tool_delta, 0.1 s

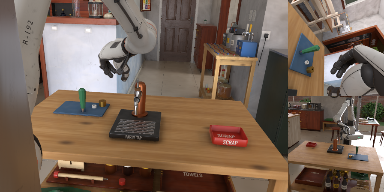R -99 257 949, 11 78 62, -84 -26 47, 36, tips 21 38 176, 34 95 178, 9 95 178, -14 57 94, -30 55 84. Camera 443, 1 34 94, 100 -3 0

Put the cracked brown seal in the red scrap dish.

R489472464505514500499t500500500i500500500m500500500r500500500l500500500
